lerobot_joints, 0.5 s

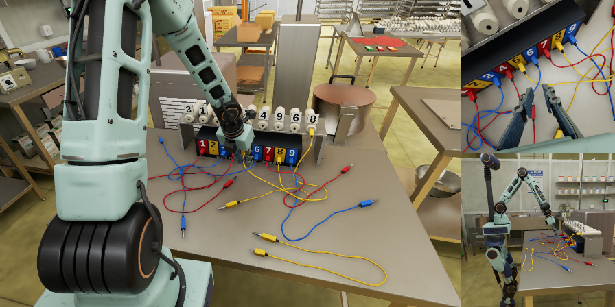R joints -6 32 -21 122 54 8 -43, 533 -122 948, 38 -14 -92, -33 -94 0, 25. Torso joints 425. Base. Camera -110 -181 1465, 79 13 -60, 14 -99 -3
{"j1.pos": -6.2, "j2.pos": 31.6, "j3.pos": -21.0, "j4.pos": 121.7, "j5.pos": 54.3, "j6.pos": 8.2, "j7.pos": -42.8, "grip.pos": 18, "t1.pos": 425.4, "forward.pos": 0.0, "left.pos": 0.0, "turn_left.pos": 0.0}

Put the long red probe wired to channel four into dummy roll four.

{"j1.pos": -27.3, "j2.pos": 33.8, "j3.pos": -33.7, "j4.pos": 127.4, "j5.pos": 51.0, "j6.pos": 9.2, "j7.pos": -18.1, "grip.pos": 18, "t1.pos": 425.8, "forward.pos": 0.2, "left.pos": 0.0, "turn_left.pos": 0.0}
